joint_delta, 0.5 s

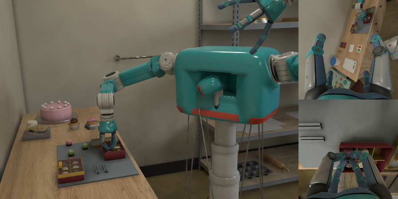R joints 29 69 -40 111 -110 86 33, 385 -384 65, 0 0 -100, -99 -15 0, 12, tips 0 -13 123, 13 0 123, 0 13 124, -12 0 123. L joints 84 62 -22 73 -62 96 -118, 497 255 579, 21 -79 -58, -97 -26 1, 126, tips 0 73 123, 73 0 123, 0 -73 123, -73 0 123. Torso joints 484. Base. Camera 1335 607 601, -76 -60 -23, -61 79 -3

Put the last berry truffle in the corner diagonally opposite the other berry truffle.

R459582542439564455378522t500489500i511500500m500511500r489500500 B500500500
